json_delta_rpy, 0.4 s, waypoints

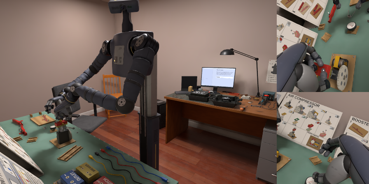R 499 -280 983, 29 51 -81, 83 29 47, 46, tips 15 16 124, 24 77 126, 7 77 126, -10 40 66, -21 39 60. L 472 -61 986, -1 0 -100, -80 60 0, 4, tips 17 -33 106, 18 -61 107, 7 -43 74, -10 -40 65, -21 -38 59. Base. Camera 637 978 1383, -54 -81 -23, -83 56 -2

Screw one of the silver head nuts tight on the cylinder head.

{"right": {"position": {"x": -0.2, "y": -0.4, "z": -0.1}, "thumb": {"thumb_x": -0.1, "thumb_y": 0.1, "thumb_z": 0.0}, "index": {"index_x": 0.0, "index_y": -0.2, "index_z": 0.0}, "middle": {"middle_x": 0.0, "middle_y": 0.8, "middle_z": -0.1}, "ring": {"ring_x": 0.0, "ring_y": -0.1, "ring_z": 0.0}, "little": {"little_x": 0.2, "little_y": 0.0, "little_z": 0.0}}, "left": {"position": {"x": -0.8, "y": 1.0, "z": -2.1}, "rotation": {"roll": 0.4, "pitch": -0.6, "yaw": 22.0}, "grip": 0.02, "thumb": {"thumb_x": 0.6, "thumb_y": 0.7, "thumb_z": 0.0}, "index": {"index_x": 1.1, "index_y": 7.0, "index_z": 0.1}, "middle": {"middle_x": 0.0, "middle_y": -0.1, "middle_z": 0.5}, "ring": {"ring_x": -0.1, "ring_y": -0.9, "ring_z": 1.4}, "little": {"little_x": 0.2, "little_y": -0.2, "little_z": 0.8}}}
